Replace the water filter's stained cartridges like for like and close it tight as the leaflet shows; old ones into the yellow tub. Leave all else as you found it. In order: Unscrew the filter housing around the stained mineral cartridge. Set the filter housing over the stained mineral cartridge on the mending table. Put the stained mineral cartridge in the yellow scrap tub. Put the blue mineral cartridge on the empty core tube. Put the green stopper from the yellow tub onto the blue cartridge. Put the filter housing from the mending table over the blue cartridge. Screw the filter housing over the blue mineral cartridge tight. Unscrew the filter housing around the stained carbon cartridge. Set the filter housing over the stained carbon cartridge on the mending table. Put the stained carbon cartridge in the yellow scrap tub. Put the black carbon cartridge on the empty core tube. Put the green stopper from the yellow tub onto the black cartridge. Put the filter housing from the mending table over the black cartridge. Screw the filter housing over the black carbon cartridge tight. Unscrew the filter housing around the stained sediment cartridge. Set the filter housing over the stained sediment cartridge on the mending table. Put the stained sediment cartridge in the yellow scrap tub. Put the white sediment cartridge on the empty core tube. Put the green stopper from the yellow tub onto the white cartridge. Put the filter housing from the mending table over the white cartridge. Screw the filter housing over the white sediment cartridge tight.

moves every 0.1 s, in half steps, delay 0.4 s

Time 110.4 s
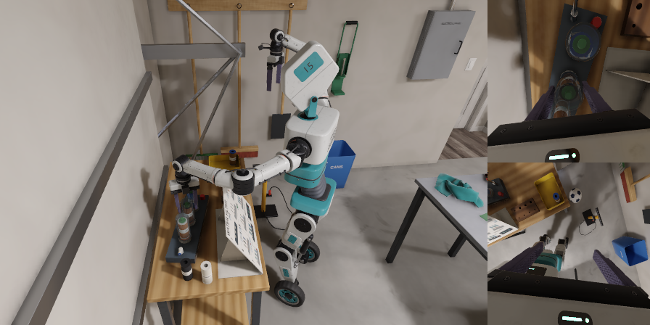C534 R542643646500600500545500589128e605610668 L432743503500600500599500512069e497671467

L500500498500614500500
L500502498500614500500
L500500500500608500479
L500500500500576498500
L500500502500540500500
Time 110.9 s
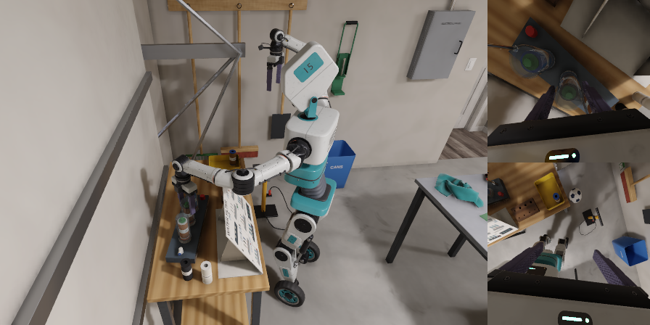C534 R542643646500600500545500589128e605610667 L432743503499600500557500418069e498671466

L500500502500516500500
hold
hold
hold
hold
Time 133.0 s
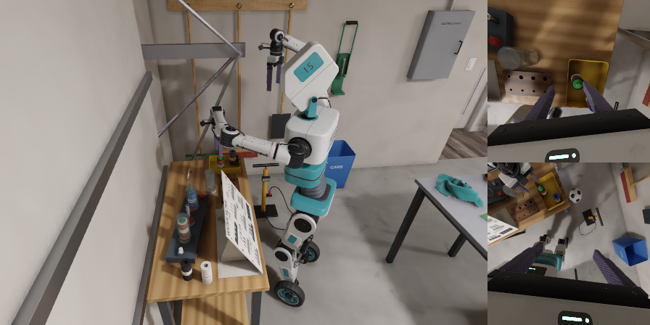C534 R542643646500600500545500589128e605610667 L461734609499600500470499595072e480663533

L487492379498512500500
L487492379498512498500
L486490381498512498500
L486490383498512500500
L488490383498512500500
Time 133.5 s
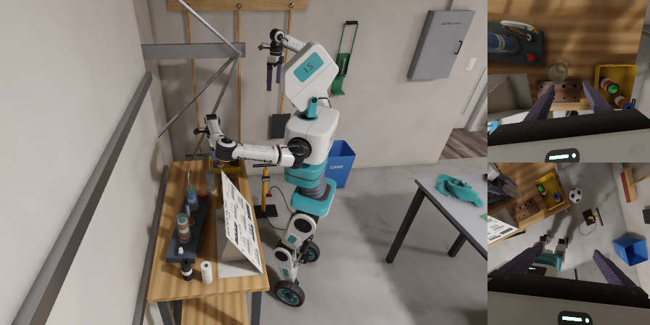C534 R542643646500600500545500589128e605610667 L457731577499600500480500598072e481663502

L488490381498512500500
L486490381500512500500e549510426
L486490383500512498500e550508434
L486490383498510498500
L486490383498510500500
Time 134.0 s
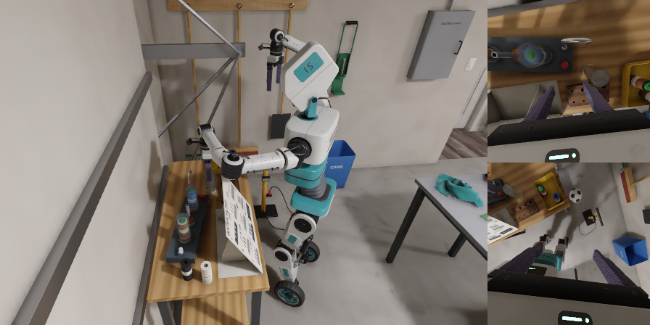C534 R542643646500600500545500589128e605610667 L453728544500600500492500600072e491666476

L486490383498512502500
L488490381498512500500
L486494381498512500500
L486502383498512500500
L486514385498512500500
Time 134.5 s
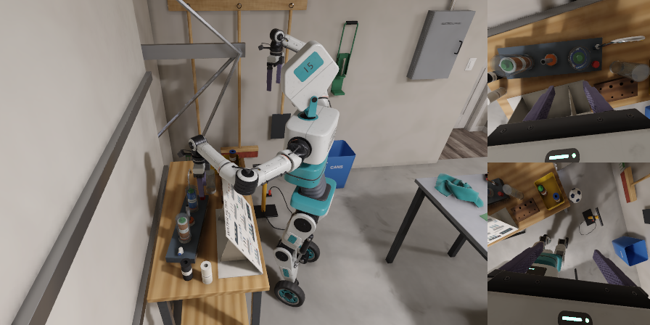C534 R542643646500600500545500589128e605610668 L449725512500600501503499600072e504670460

L487526387500512500500
L487538389498510500500
L487546391498510502500
L487550393498512502500
L487550393498510502500
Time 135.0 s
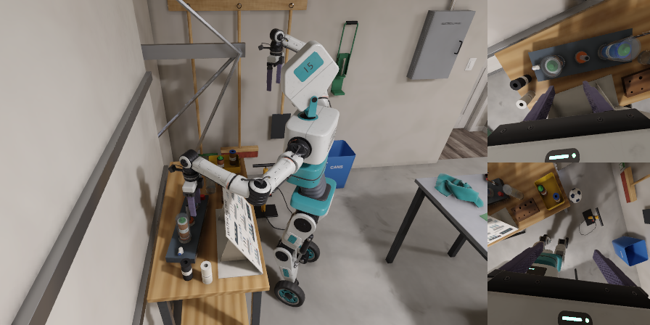C534 R542643646500600500545500589128e605610668 L444726480501600500514500599072e514674453

L486550395500510502500
L487548401500510502500
L489538420498508502500
L491526446498506502500
L494512473498504502500
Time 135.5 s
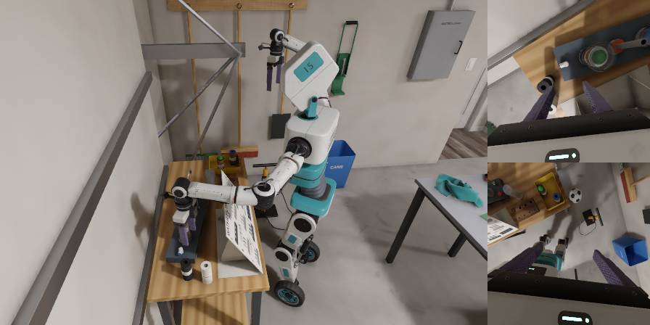C534 R542643646500600500545500589128e605610668 L441739450501600500524500597072e515675452

hold
hold
hold
hold
hold
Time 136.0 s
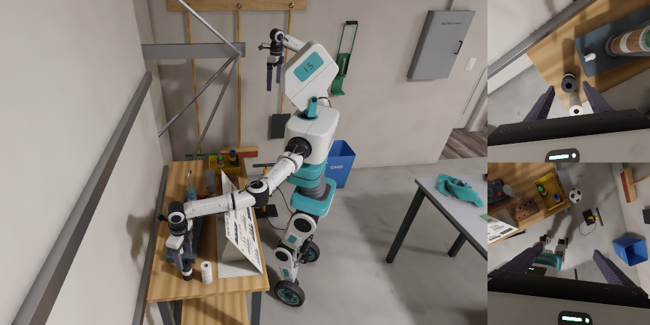C534 R542643646500600500545500589128e605610668 L439746434500600500530500595072e511675455

hold
L502524500
L502548502
L502562502
L500562502500500500460
L500546500500500500460
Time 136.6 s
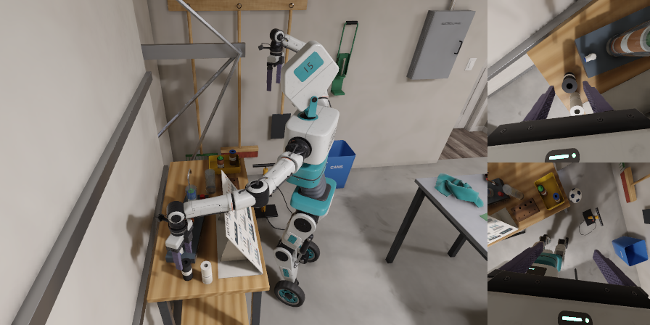C534 R542643646500600500545500589128e605610668 L439748434500600500530501595072e511675455

L500524500500500500460
L500508500500500500463
L500502500
hold
hold
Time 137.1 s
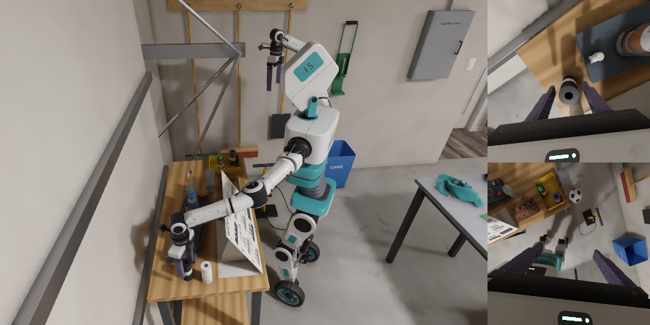C534 R542643646500600500545500589128e605610668 L439762434500600499530500596047e509678456

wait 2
L500474502
L499446506
L497420522
L494404542
L494400558
L493402568
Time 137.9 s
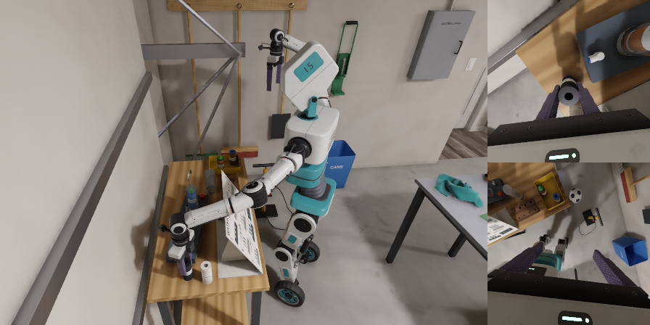C534 R542643645500600500545500589128e605610668 L439758435500600499530501595042e510677455

L492404570
L490404573
L489410579
L490422587
L488446599e470476526
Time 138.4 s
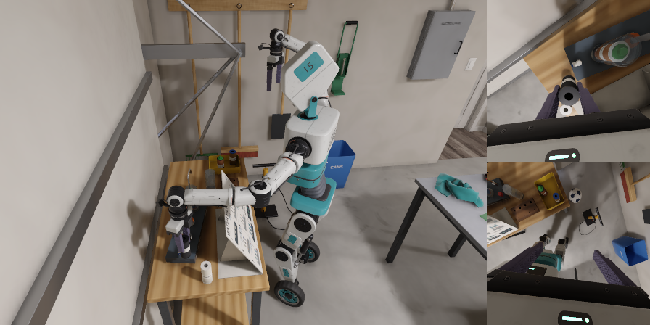C534 R542643645500600500545500589128e605610668 L437732448500600499530501596042e512674454

L487468611e468480528
L484486617e470486530
L486502617
L487514611
L488526597
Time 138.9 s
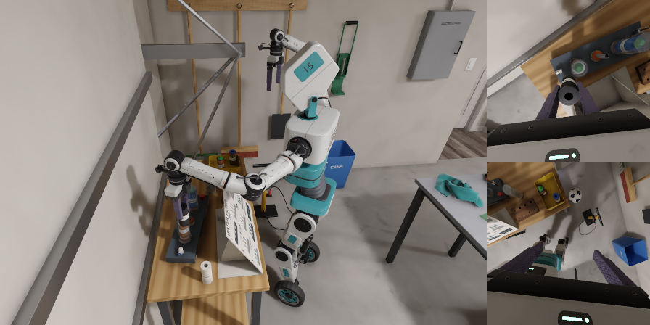C534 R542643645500600500545500589128e605610668 L435712472500600499530501596042e504668461

L493538562
L496544528
L499530506
hold
hold
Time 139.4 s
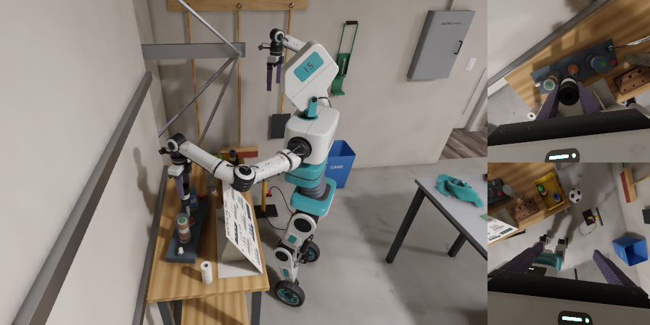C534 R542643646500600500545500589128e605610668 L432715502500600499530501595042e496668469

hold
hold
hold
hold
L498502500
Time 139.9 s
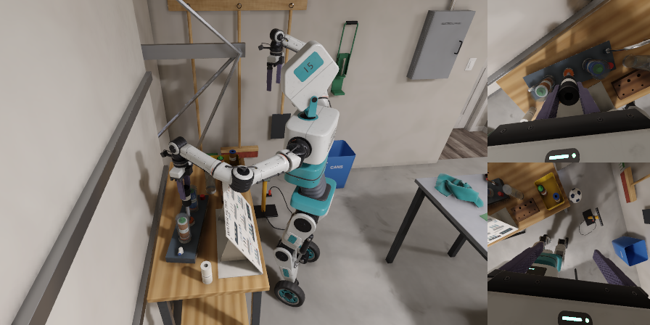C534 R542643646500600500545500589128e605610668 L432720503500600500530500596042e496669469

L498506500
L498510500
L498512500
L500512500
L500512500
L500510500
L500512500
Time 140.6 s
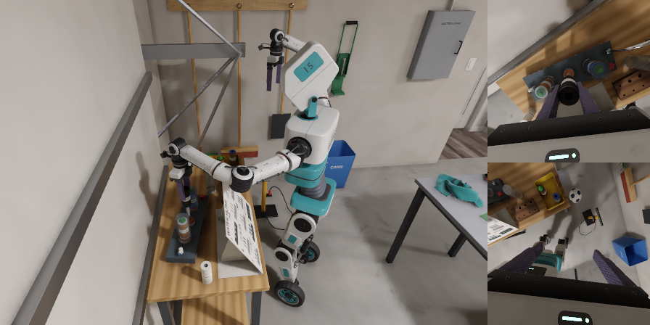C534 R542643646500600500545500589128e605610668 L431722503500600500530500595042e496669469

hold
L498502500
hold
L500502500
hold
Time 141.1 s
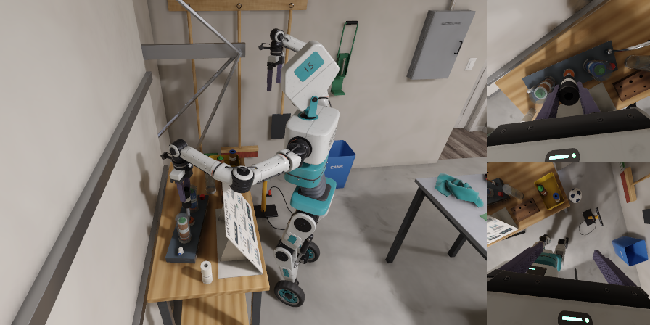C534 R542643646500600500545500589128e605610668 L431723503500600499530501596042e496670469

hold
hold
L498502500
L496504499
L498504498
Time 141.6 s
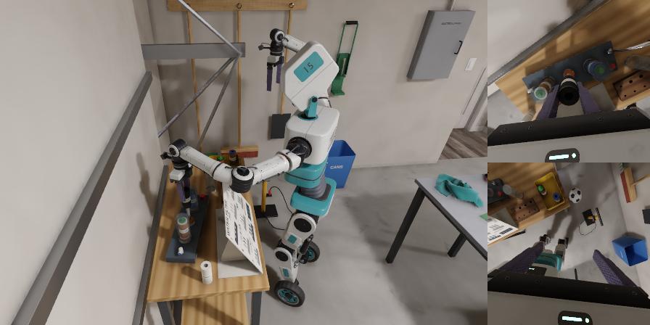C534 R542643646500600500545500589128e605610668 L431723503500600500530500596042e496670469

L501504496
L503504496
L505504497
L504504501
L502504502
L497500506
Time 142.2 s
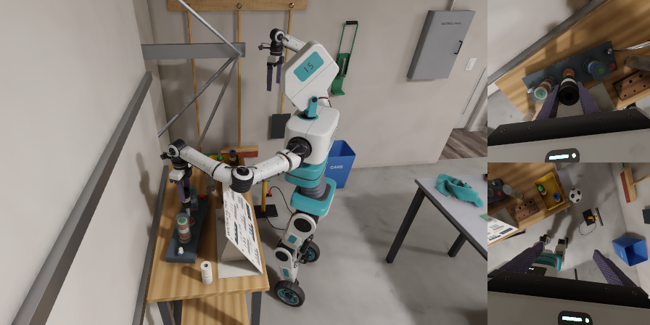C534 R542643646500600500545500589128e605610668 L431723503500600500530500595042e496670468

L497498504
L496498501
L494498499
L496500497
L500502498
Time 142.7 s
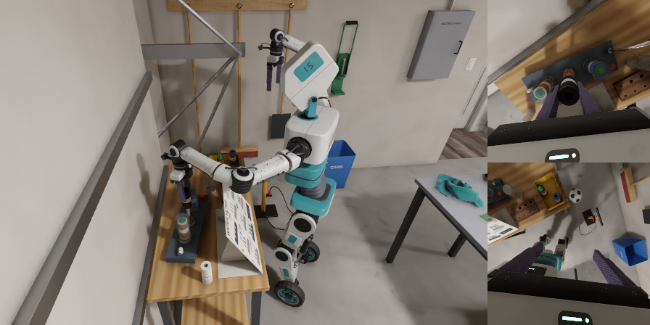C534 R542643646500600500545500589128e605610668 L431724503500600499530500596042e496670469

hold
hold
hold
hold
L500522500
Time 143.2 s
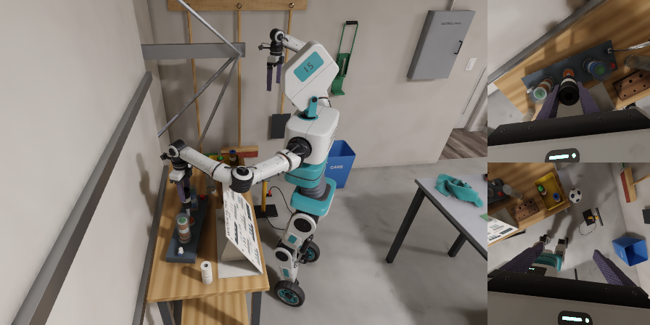C534 R542643646500600500545500589128e605610668 L431724503501600500530500595042e496670468

L500548500
L500564500
L500568500
L500566500
L500560500
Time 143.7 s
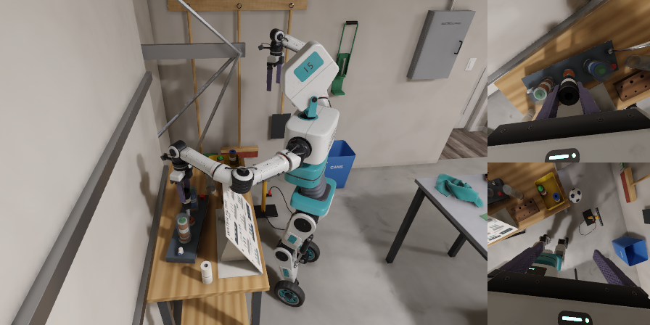C534 R542643646500600500545500589128e605610668 L431727503500600499530500595042e496671468

L500542500
L500524500502500500516
L500510500
L500502500500500500500
hold
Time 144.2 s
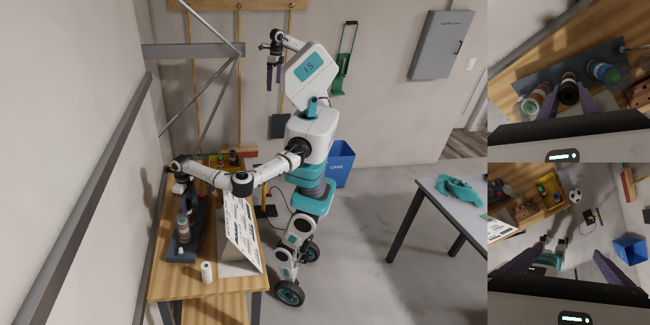C534 R542643646500600500545500589128e605610668 L431745503500600499530500595042e497676467

hold
hold
hold
hold
L500474500
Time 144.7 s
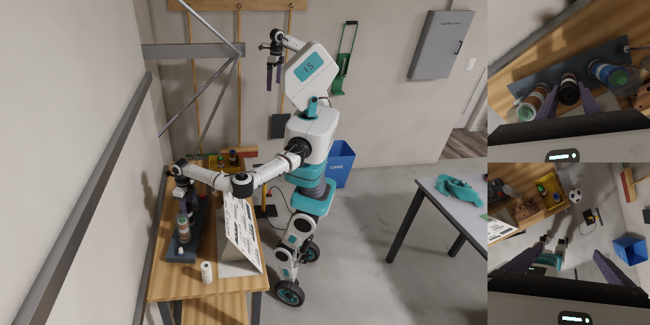C534 R542643646500600500545500589128e605610668 L431747503500600500530500596058e497676467

L500446500
L500420500
L501406504500500500478
L505408519
L511424540e485474518
L518458571e483476524
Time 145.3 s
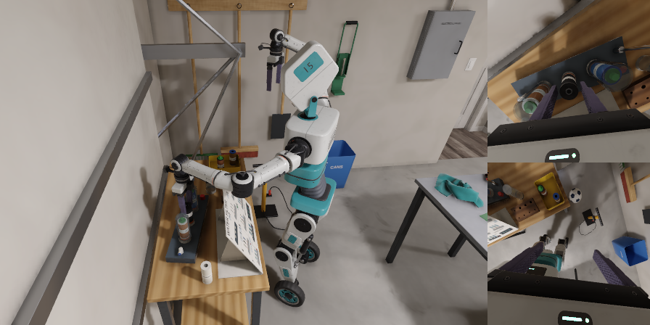C534 R542643646500600500545500589128e605610668 L431736503500600500530500596058e497674467

L525492598e478492529
L529508611e473498537
L531510613
L531510611
L531512613
